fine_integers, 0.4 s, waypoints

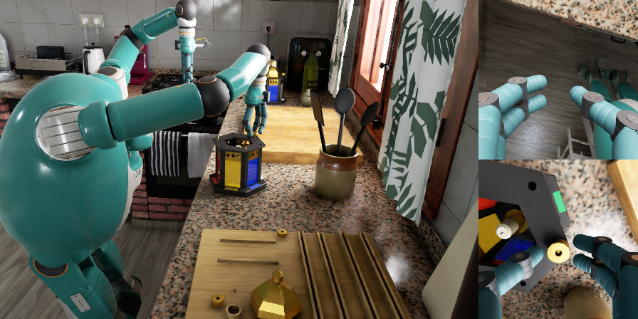R 507 90 171, 0 0 -100, 62 78 0, 30, tips 0 -24 145, 12 23 146, -12 23 147. L 299 370 281, 0 0 -100, 1 -100 0, 24, tips 0 21 146, 12 -20 146, -12 -20 147. Base. Camera 302 -1084 580, 12 91 -40, 99 -12 3
50662,9012,17081,-10285,-29635,-36,3037,0,-2443,14540,1152,2313,14626,-1151,2293,14687,29858,36956,28077,-31390,-173,-3,2384,0,2104,14589,1152,-1988,14619,-1151,-1992,14666,0,0,0

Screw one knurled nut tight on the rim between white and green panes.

50653,9023,16986,-10251,-29662,-47,2575,0,-2043,14540,1151,2013,14626,-1151,1793,14687,29864,36953,28077,-31389,-172,1,2368,0,2087,14586,1151,-2016,14625,-1152,-1921,14618,6,-12,1
